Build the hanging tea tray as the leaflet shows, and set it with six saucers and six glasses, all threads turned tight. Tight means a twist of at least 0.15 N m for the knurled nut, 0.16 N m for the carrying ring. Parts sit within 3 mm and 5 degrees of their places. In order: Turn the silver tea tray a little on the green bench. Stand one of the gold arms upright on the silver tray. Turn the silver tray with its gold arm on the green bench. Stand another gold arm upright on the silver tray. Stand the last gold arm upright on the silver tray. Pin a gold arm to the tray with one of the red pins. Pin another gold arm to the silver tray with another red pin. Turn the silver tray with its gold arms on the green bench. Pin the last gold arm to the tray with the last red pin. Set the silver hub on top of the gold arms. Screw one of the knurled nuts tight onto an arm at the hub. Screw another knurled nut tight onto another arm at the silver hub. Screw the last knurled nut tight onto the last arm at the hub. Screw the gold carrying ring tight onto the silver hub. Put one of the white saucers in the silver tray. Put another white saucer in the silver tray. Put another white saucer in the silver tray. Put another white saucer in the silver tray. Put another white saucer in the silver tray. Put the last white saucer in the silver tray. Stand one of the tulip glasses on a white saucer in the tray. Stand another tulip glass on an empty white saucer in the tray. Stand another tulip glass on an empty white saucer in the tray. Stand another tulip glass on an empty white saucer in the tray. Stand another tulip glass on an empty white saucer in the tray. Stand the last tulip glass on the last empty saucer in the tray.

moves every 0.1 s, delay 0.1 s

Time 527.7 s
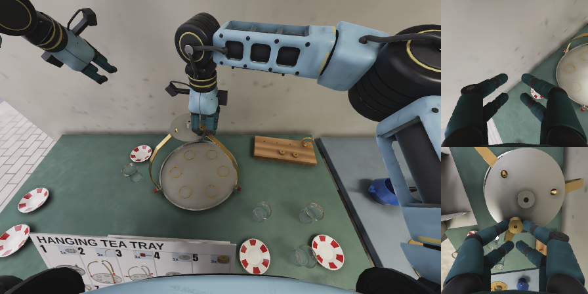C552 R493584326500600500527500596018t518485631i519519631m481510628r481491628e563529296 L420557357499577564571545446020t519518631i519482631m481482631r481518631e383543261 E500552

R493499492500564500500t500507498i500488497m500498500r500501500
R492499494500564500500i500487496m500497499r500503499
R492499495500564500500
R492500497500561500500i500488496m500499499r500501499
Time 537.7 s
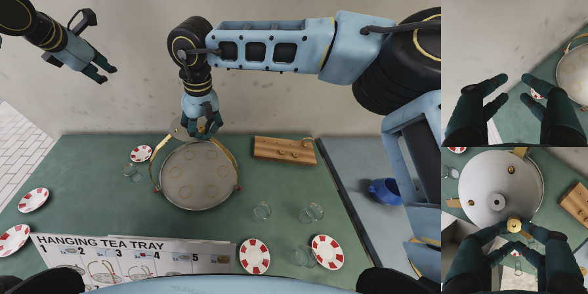C552 R490585323501600500593500537017t519483630i519516631m481506627r481494627e561526295 L420558357499577564571545446020t519518631i519482631m481482631r481518631e383543261 E500552

R496499498500533500500
hold
R500499499m500493496r500507496
Rt500511496i500482493m500493497r500507497
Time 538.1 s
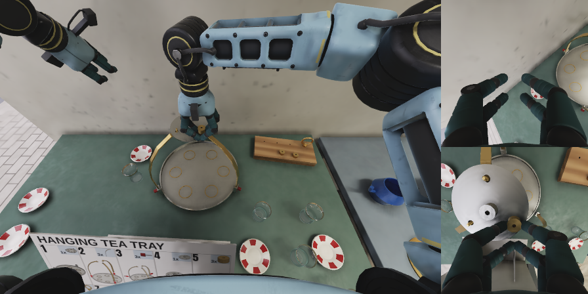C552 R489585323501600499600499501017t518483630i519516631m481506627r481494627e559523293 L420558357499577564571545446020t519518631i519482631m481482631r481518631e383543261 E500552

Rm500494497
Ri500483493r500506497
R502499499500493500500t500506498i500491497m500497498r500503498
R504499499500482501500t501500500i500499500m500499500r500500499
R507499500500465501500t500498500i500502500m500502500r500498500
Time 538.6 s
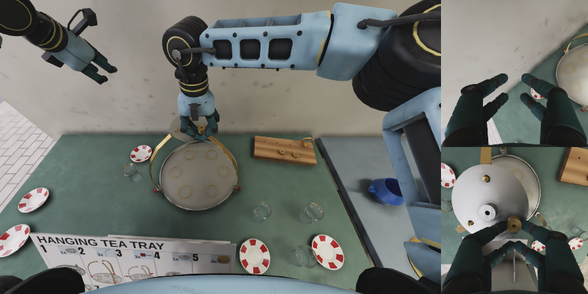C552 R489585323501600500600499502018t518483630i519517631m481506628r481494628e559523293 L420558357499577564571545446020t519518631i519482631m481482631r481518631e383543261 E500552

R509499502500447501500t500496500i500504500m500504500r500496500
R511500504500434500500t500494500i500505499m500511501r500490501
R511500506501427500500t500494500i500505499m500512502r500489502
R509500508500424500500t500498500i500503500m500511503r500489503e505512504
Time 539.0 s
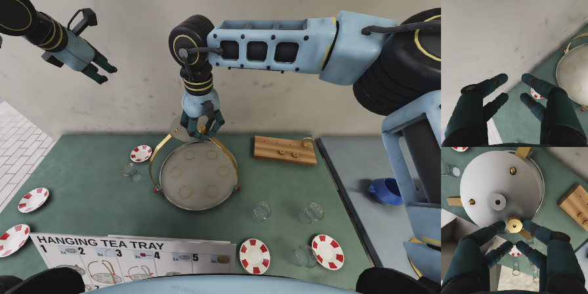C552 R491585324500600500581500558028t519477631i519521631m481512628r481487628e562526295 L420558357499577564571545446020t519518631i519482631m481482631r481518631e383543261 E500552

R507499509500423500500i500501500m500508502r500492502e502511504
R505500510500423500500r500495502e499511504
R502499510500423500500m500503501r500497501
R501500510500429500500
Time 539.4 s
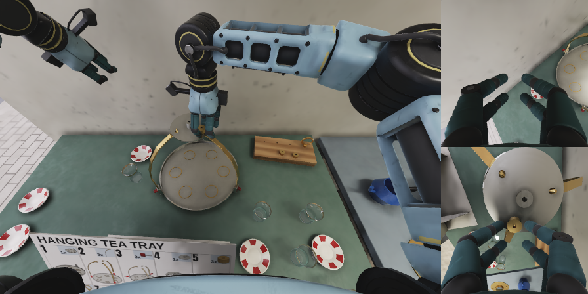C552 R493585327500600500509500600031t519476631i519524631m481521630r481478631e563530296 L420558357499577564571545446020t519518631i519482631m481482631r481518631e383543261 E500552

R499499508500441500500
R499500505500458500500m500501500
R499500502501476500500
R501500500
